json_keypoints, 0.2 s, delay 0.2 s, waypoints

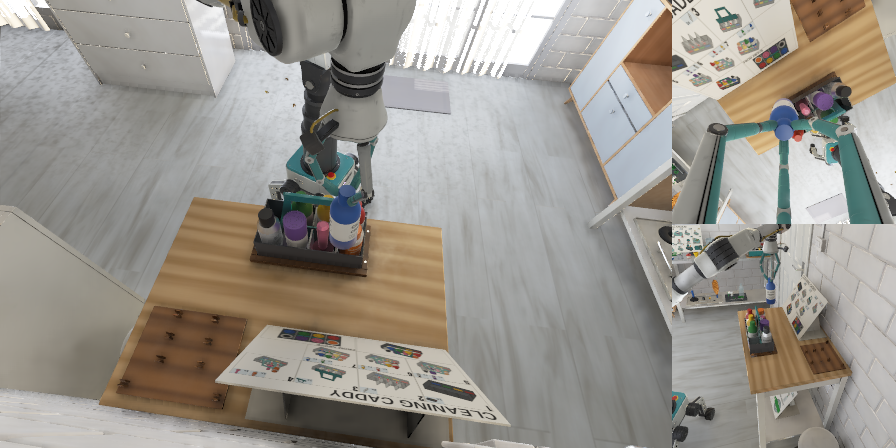R 441 -648 357, 1 0 -100, -78 63 0, 22, tips 0 -18 198, 15 9 198, -15 9 198. Base. Camera 575 -955 782, -24 48 -84, 87 48 3
{"arm": {"points": [440.3, -648.3, 476.6, 457.7, -661.1, 356.6, 424.8, -634.4, 356.5], "thumb": [0.0, -17.5, 197.9], "index": [15.2, 9.3, 198.2], "middle": [-15.2, 8.7, 198.3]}, "base": [0.0, 0.0, 0.000]}

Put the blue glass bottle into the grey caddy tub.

{"arm": {"points": [288.2, -609.5, 513.4, 299.1, -618.6, 393.4, 277.1, -601.0, 393.4], "thumb": [0.0, -1.1, 192.4], "index": [-6.2, -5.1, 188.8], "middle": [6.4, -4.5, 188.9]}, "base": [0.0, 0.4, 0.000]}
